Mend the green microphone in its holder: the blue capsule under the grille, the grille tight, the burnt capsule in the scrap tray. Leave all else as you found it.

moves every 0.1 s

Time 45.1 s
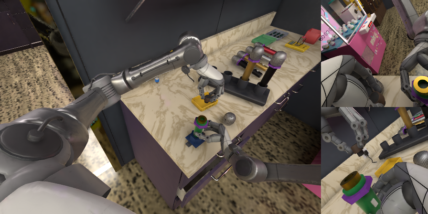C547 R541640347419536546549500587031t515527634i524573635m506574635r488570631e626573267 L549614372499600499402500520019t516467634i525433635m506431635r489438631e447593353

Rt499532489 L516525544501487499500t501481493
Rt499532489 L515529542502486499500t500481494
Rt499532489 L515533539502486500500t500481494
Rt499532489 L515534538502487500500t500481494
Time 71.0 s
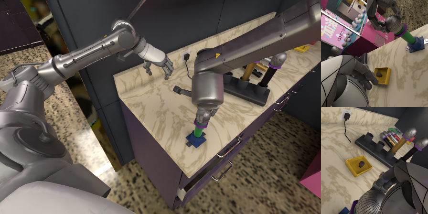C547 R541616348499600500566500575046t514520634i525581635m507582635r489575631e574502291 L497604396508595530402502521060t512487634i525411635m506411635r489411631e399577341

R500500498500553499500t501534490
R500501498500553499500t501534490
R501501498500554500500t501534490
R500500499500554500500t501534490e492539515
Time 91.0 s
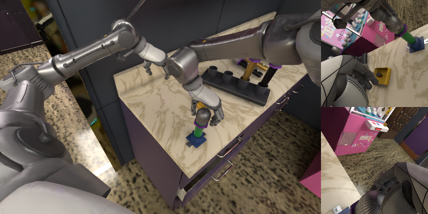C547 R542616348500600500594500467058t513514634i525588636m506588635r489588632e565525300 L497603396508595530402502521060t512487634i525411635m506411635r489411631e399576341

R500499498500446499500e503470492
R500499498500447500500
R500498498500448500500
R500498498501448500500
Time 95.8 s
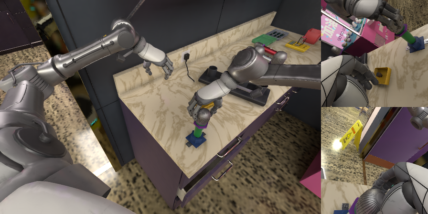C547 R541617348501600500401501490044t514521634i525582635m506581635r489575632e608537286 L496604396508595530402502521060t512487634i525411635m506411635r489411631e399576341

R501498497500525501500t503541486
R500498497500523501500t503541486
R500499497500515501500t503541486
Rt503541485
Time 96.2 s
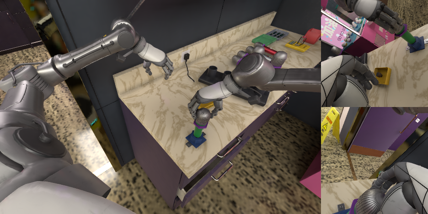C547 R541617348500600500401500513045t514520634i527581635m507582635r489575632e612533283 L496604396508595530402502521060t512487634i525411635m506411635r489411631e399576341

R500499496501504500500t503542485
Rt503542485
Rt503542485
Rt502532491i497481496m499489498
Rt500511498i499494499m500496499
Rt500499500i499500500m500500499
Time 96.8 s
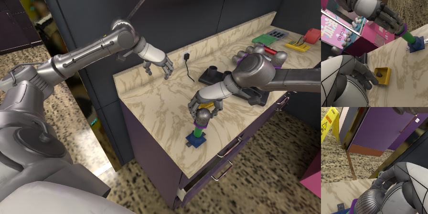C547 R541616347500600500401500513046t514520634i528581635m507582635r489575632e613533282 L496604396508595530402502521060t512487634i525411635m506411635r489411631e399576340

Ri499501500m500501500r500501500
Ri500501500r500502500
Rt500501500i500501500m500501500
R501497500t500498500i500503500m500502500r500504500
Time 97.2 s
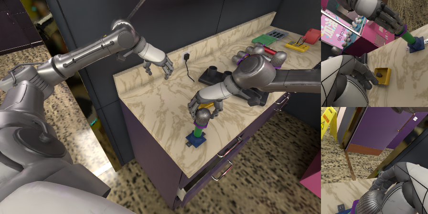C547 R541617347500600500401500516050t513518634i527583635m507584635r489577632e613533283 L497603396508595530402502521060t512487634i525411635m506411635r489411631e399577341

R500488499t499494500i499506500m500506500r500508500
R500476498500499500500t499491500i499509500m500509500r500514500
R500464498500489500500t499491500i499510500m500511500r500514500
R500459498500479500500t499492500i499511500m500510500r500513500
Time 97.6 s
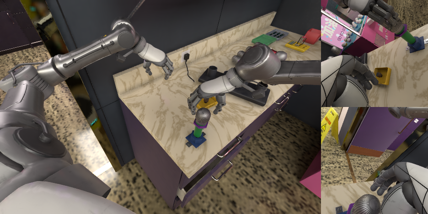C547 R541608347500600500400500510068t512509634i526593635m507594635r489590632e613528282 L497603396508595530402502521060t512487634i525411635m506411635r489411631e399576341

R500462499500477500500t499492500i499511500m499510500r500511499
R500470499499480500500t499491500i499510500m499510500r500510499
R500483499499488500500i499505500m500506500
Ri500501500m500501500
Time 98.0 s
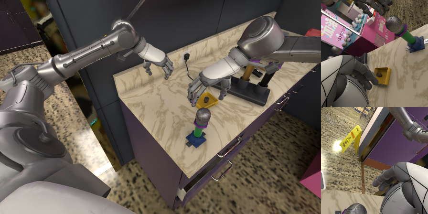C547 R541595348500600500402500483090t510499634i525605635m506606636r489603631e608525284 L497604396508595530402502521060t512487634i525411635m506411635r489411631e399577341

R501499498500499500500i500498500m500498500
hold
hold
hold
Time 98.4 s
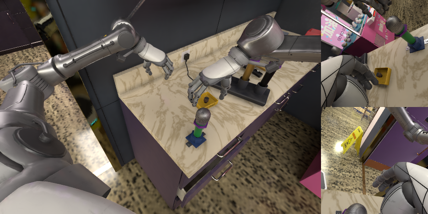C547 R541595348500600500402500482089t510498634i525603635m506604636r489604631e608525284 L497603396508595530402502521060t512487634i525411635m506411635r489411631e399576341

hold
hold
R500500498
hold
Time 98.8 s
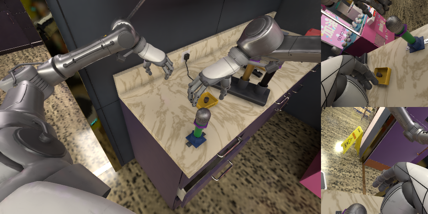C547 R541595348500600500402500482089t510498634i525603635m506604636r489604631e608525284 L497603396508595530402502521060t512487634i525411635m506411635r489411631e399576341

R500499498
hold
hold
hold
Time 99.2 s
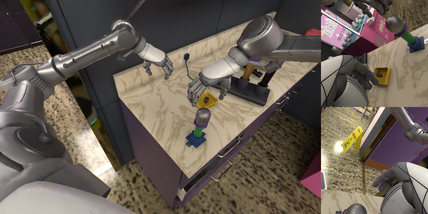C547 R541595348500600500402500482089t510498634i525603635m506604636r489604631e608525284 L497603396508595530402502521060t512487634i525411635m506411635r489411631e399576341

hold
hold
hold
hold
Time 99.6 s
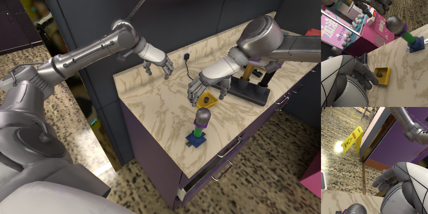C547 R541595348500600500402500482089t510498634i525603635m506604636r489604631e608525284 L497603396508595530402502521060t512487634i525411635m506411635r489411631e399576341

done
